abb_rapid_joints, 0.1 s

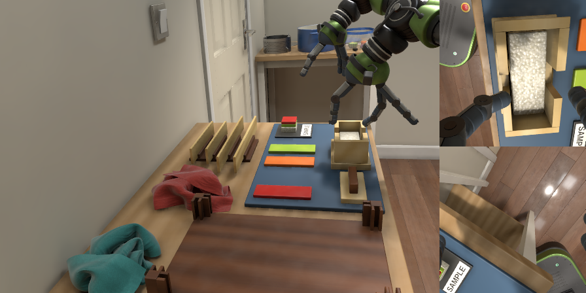R joints 8 14 87 41 -75 105, 632 -217 138, 24 2 -97, -47 -87 -13, 126, tips 0 -75 146, 12 74 147, -12 74 147. L joints -34 -14 115 -34 -73 -129, 398 88 104, 5 4 -100, 96 27 6, 103, tips 0 63 146, 12 -106 126, -12 -8 147. Torso joints 780. Base. Camera 81 967 427, 60 -71 -37, -78 -62 -9
T_ROB_R: MoveAbsJ [7.6,13.7,87.5,41.3,-74.6,105.2], vmax, fine, tool0;
T_ROB_R: g_MoveTo 126.1;
T_ROB_R: Set_thumb [0.0,-74.8,145.6];
T_ROB_R: Set_index [11.5,73.6,146.7];
T_ROB_R: Set_middle [-11.5,73.6,146.7];
T_ROB_L: MoveAbsJ [-34.3,-14.4,114.6,-34.4,-73.2,-128.5], vmax, fine, tool0;
T_ROB_L: g_MoveTo 103.4;
T_ROB_L: Set_thumb [0.0,63.1,146.0];
T_ROB_L: Set_index [11.5,-106.3,125.6];
T_ROB_L: Set_middle [-11.5,-8.4,146.7];
Set_torso [780.0];
Set_base [0.0,0.0,0.0];

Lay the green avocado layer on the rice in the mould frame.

T_ROB_R: MoveAbsJ [7.6,13.8,87.4,41.4,-74.5,105.2], vmax, fine, tool0;
T_ROB_L: MoveAbsJ [-33.6,-9.7,114.5,-37.2,-82.0,-124.1], vmax, fine, tool0;
T_ROB_L: g_MoveTo 103.6;
T_ROB_L: Set_thumb [0.0,63.2,146.0];
T_ROB_L: Set_index [11.5,-105.7,126.2];
T_ROB_L: Set_middle [-11.5,-8.7,146.6];
Set_base [-0.3,0.1,0.0];
